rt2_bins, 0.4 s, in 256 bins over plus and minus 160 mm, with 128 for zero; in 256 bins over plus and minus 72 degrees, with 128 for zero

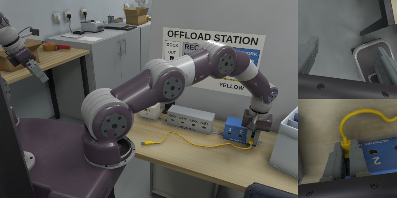R 462 -587 42, 16 -1 -99, 13 99 1, 14. L 309 227 273, 40 -18 -90, -51 -86 -5, 94. Base. Camera -370 -427 588, 86 27 -44, 30 -95 0

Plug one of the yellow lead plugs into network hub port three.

0 129 128 128 128 128 128 254 129 128 128 128 128 128 0 128 128 128
